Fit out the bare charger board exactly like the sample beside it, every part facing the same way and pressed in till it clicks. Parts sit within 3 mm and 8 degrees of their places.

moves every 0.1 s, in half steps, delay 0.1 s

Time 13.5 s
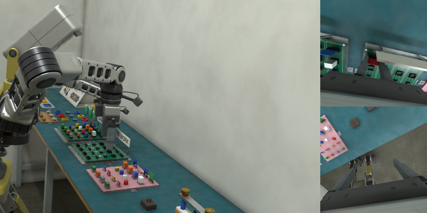C513 R468603542500600500526500403110e431539481 L454662714500600500548500412031e385587711

L494526500
L496518501
L498508501
L498502499
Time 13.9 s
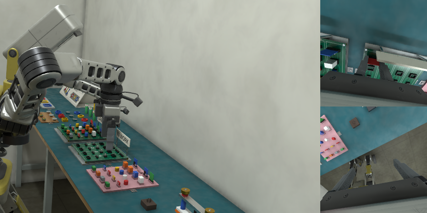C513 R468604542500600500526500403110e431539481 L454662714500600500548500412031e385588711

L500498500
hold
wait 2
L500498500500500500510
L500496500
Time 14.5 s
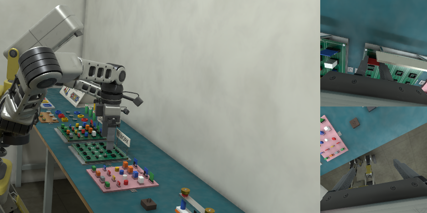C513 R468603542500600500526500403110e431539481 L454662714500600500548500412031e385588711

L500478500
L501456496
L512428480
L526414457
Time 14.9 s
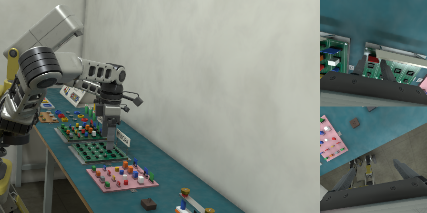C513 R468603542500600500526500403110e431539481 L454657714500600500548500412041e384586711

L547426428e540472490
L560452403e565472483
L568476390
L569492386
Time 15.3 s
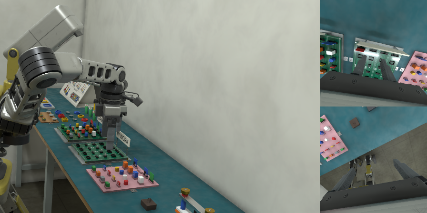C513 R468603542500600500526500403110e431539481 L463643700500600500548500412041e392581709

L571500385
L571504385
L570514389
L567528394
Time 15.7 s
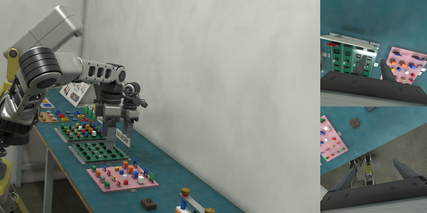C513 R468603542500600500526500403110e431540481 L478642676499600500548500412041e411580700

L553552413e570514443
L538566438501500498500e550526456
L519560468e528528475
L507544490
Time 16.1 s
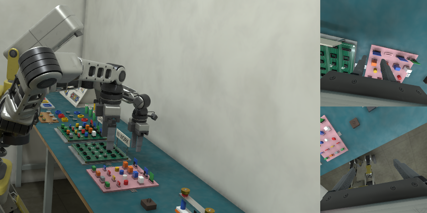C513 R468603542500600500526500403110e431539481 L490651657499600500548501412041e426583689

L502520501
L500506500
hold
hold
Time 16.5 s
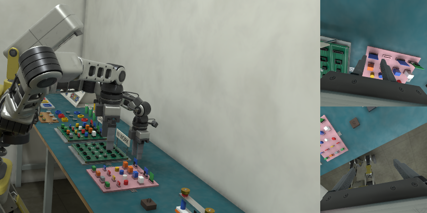C513 R468603542500600500526500403110e431539481 L491657655500600500548500412041e428586687

L499500502
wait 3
L500514500
L498526499
L498532499
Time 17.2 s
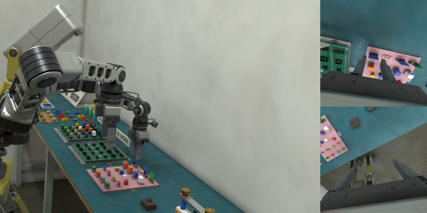C513 R468603542500600500526500403110e431539481 L491658656500600500548500412041e428587687

L500528500
L500520500
L500512500
L500506500
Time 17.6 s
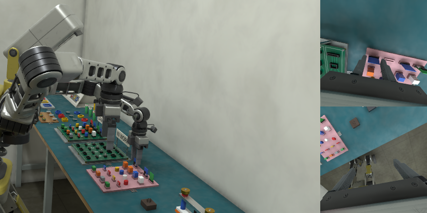C513 R468603542500600500526500403110e431539481 L490664656500600500548500412041e428589687

hold
hold
L500500500500500500460
hold
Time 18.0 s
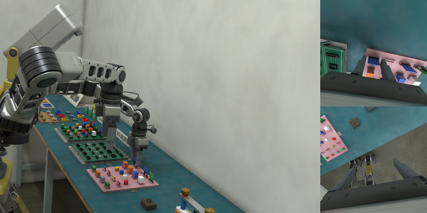C513 R468603542500600500526500403110e431539481 L490664656500600500548500412041e428590687

hold
hold
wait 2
L500478500
L497452503
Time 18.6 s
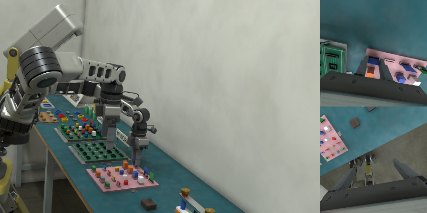C513 R468603542500600500526500403110e431539481 L490664656500600500548500412031e428590687

L488420522
L471406544
L452418576
L437446599
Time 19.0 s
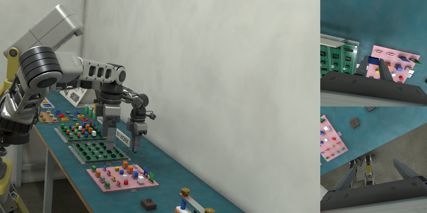C513 R468603542500600500526500403110e431539481 L486647662501600500548500412031e423583692

L428474611e409488560
L427494615e405494552
L427514615
L430530609
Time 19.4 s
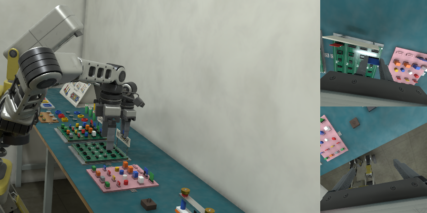C513 R468603542500600500526500403110e431540481 L471643686501600500548500412031e404580704

L445554586
L463570560
L481566532
L492546512
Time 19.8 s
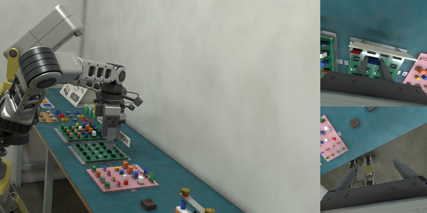C513 R468603542500600500526500403110e431539481 L461655702500600500548500412031e391584709

L499522502
L501506498
hold
hold
hold
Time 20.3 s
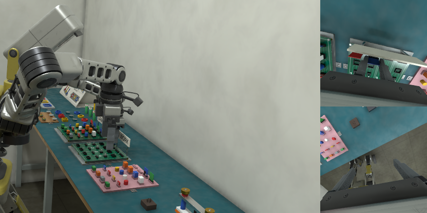C513 R468603542500600500526500403110e431539481 L460659703500600500548500412031e390586709

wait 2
L500504500
L499508502
L499512502
L500512500
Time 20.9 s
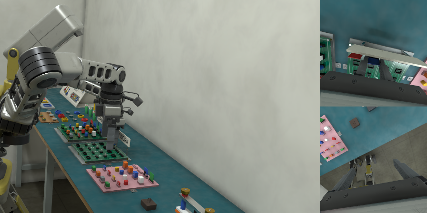C513 R468603542500600500526500403110e431539481 L460660703500600500548500412031e390587709

L500516500
L498520499
L496526501499500502500
L496530501
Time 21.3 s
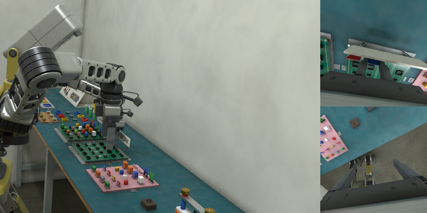C513 R468603542500600500526500403110e431539481 L460662703500600500548500412031e391587709

L494528500
L496526501
L496518501
L498510501
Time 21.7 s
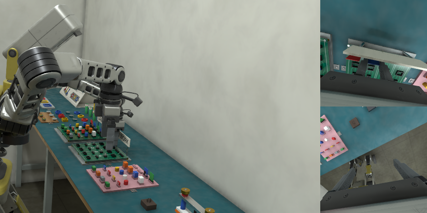C513 R468604542500600500526500403110e431539481 L460662703500600500548500412031e391588709

L498504501
L500500500500500500500
L500498500
hold
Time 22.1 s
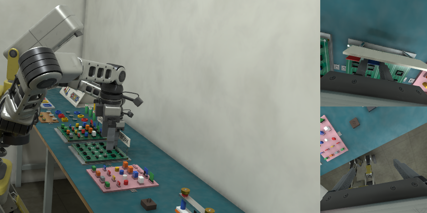C513 R468603542500600500526500403110e431539481 L460662703500600500548500412031e391588709

hold
L500498500500500500510
L500500500
hold
hold
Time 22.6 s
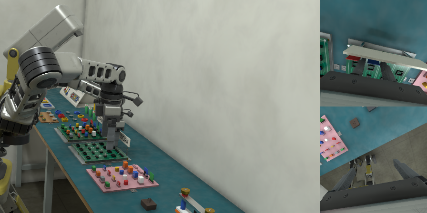C513 R468603542500600500526500403110e431539481 L460662703500600500548500412041e391588709

L500490500
L500468500
L504446493
L512428478e505470497
L530432452
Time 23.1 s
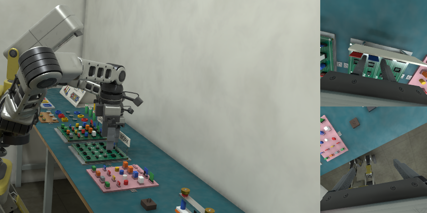C513 R468603542500600500526500403110e431539481 L461656702500600500548500412041e390586710

L549452420
L562476397
L568492388
L568498388
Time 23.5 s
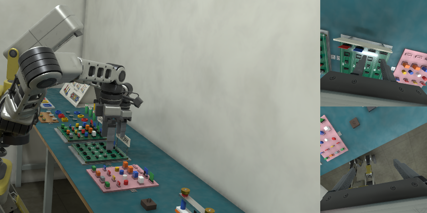C513 R468603542500600500526500403110e431539481 L470645687500600500548500412041e401581706

L568502388
L569500386e589492433
L569500386
L568502388
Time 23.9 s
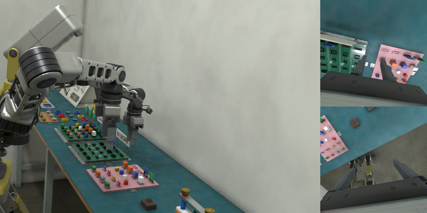C513 R468603542500600500526500403110e431539481 L484645663499600500548501412041e420580694

L568512388
L561526399
L550546418
L533554449
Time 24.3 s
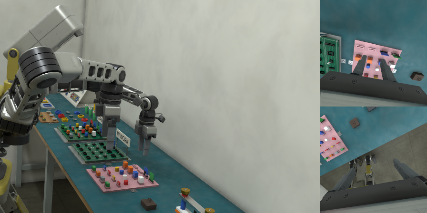C513 R468603542500600500526500403110e431539481 L499647640499600500548501412041e437583675

L517546478
L505528495
L500512500
hold
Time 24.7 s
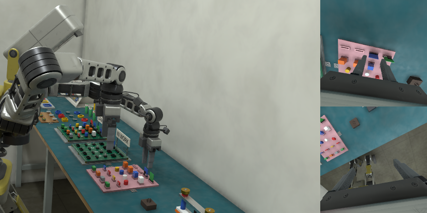C513 R468603542500600500526500403110e431539481 L503656633500600500548500412041e441588667

hold
hold
hold
L500512500
L500526500
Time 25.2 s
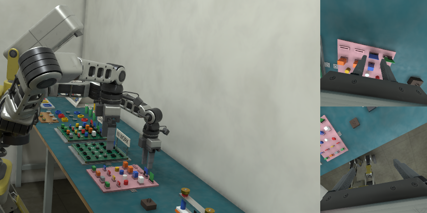C513 R468603542500600500526500403110e431539481 L503657633500600500548500412041e441588667

L500532500
L500528500
L498520499
L500514500
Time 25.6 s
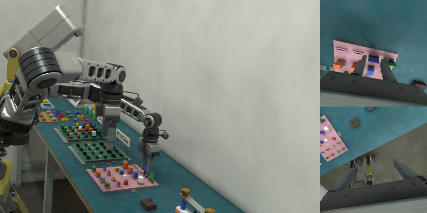C513 R468603542500600500526500403110e431539481 L503663633500600500548500412041e441591666

hold
hold
hold
L500500500500500500460
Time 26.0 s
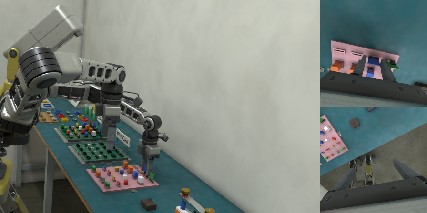C513 R468603542500600500526500403110e431539481 L503664633500600500548500412041e441592666

hold
hold
hold
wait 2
L500482500
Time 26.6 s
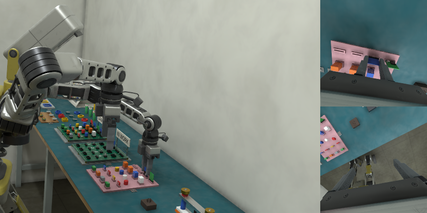C513 R468603542500600500526500403110e431539481 L503664633500600500548500412031e441592666

L497466503
L486458521
L471462546
L454474575
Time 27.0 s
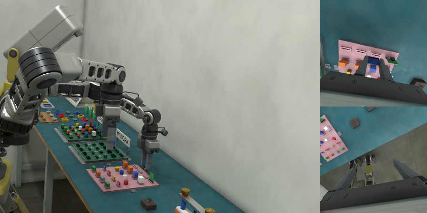C513 R468603542500600500526500403110e431539481 L501658636500600500548500412031e440589669

L441488594
L434496604e429486590
L431500605e426484581
L434500604
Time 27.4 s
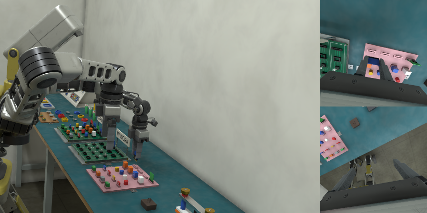C513 R468603542500600500526500403110e431539481 L488655656500600500548500412031e428585687

L435500600
L444504588
L455510573
L471516544
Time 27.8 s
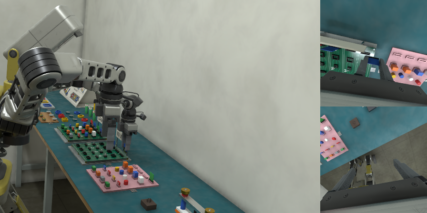C513 R468603542500600500526500403110e431540481 L476656676500600500548500412031e412584701

L486518519
L496514505
hold
hold
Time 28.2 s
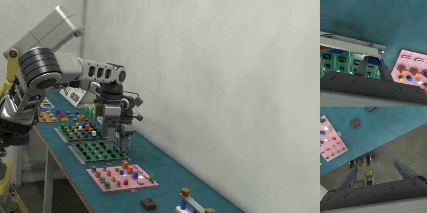C513 R468603542500600500526500403110e431540481 L473659680500600500548500412031e407586703

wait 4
L500504500
L500508500
L500512500
L500512500
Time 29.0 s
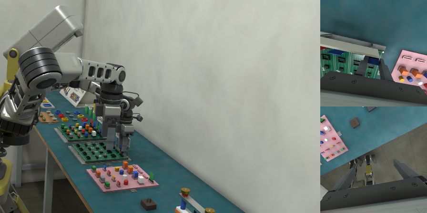C513 R468603542500600500526500403110e431540481 L473660680500600500548500412031e407586703

L500514500
L498520499
L498528501
L496532501499500502500
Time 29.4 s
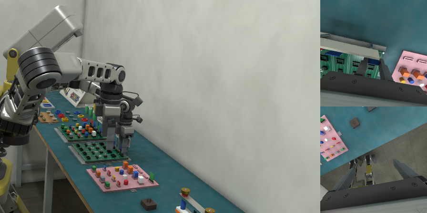C513 R468603542500600500526500403110e431540481 L473661680500600500548500412031e407587703

hold
hold
L496518501
L498510501
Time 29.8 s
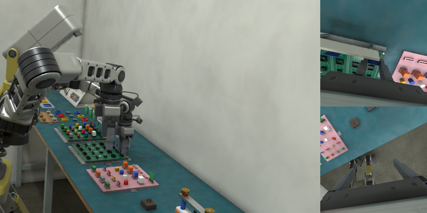C513 R468603542500600500526500403110e431540481 L473662680500600500548500412031e407587703

L500504500
L500498500500500500500
hold
hold
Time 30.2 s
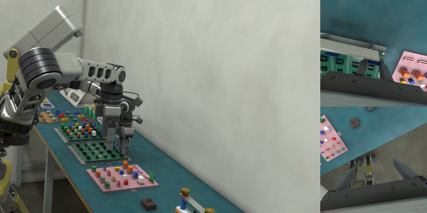C513 R468604542500600500526500403110e431540481 L473662680500600500548500412031e407587703

hold
L500498500500500500510
hold
L500500500
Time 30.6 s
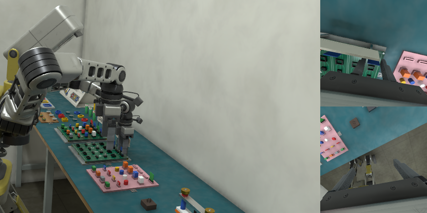C513 R468603542500600500526500403110e431540481 L473662680500600500548500412041e407587703

hold
L500490500
L500470500
L506446493
L514428479e510466493
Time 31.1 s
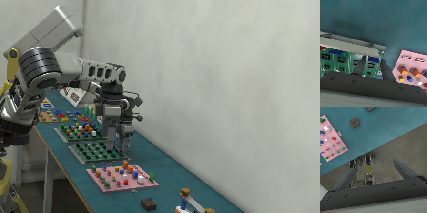C513 R468603542500600500526500403110e431540481 L473658680500600500548500412041e407586703

L530432450
L550452418
L564476395
L570490389
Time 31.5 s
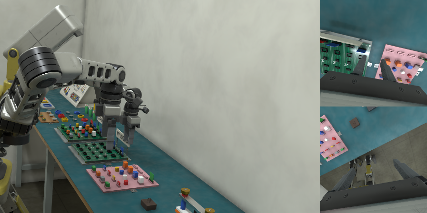C513 R468603542500600500526500403110e431539481 L481645667500600500548500412041e414580699

L571500387
L571502387
L569504386
L569508386
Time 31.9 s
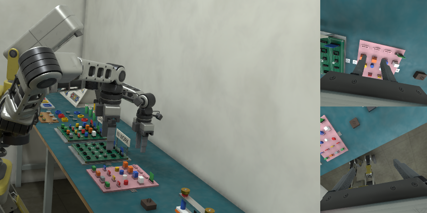C513 R468603542500600500526500403110e431539481 L496645643499600500548500412041e432581682

L564526397
L552546419
L535554448
L517548476
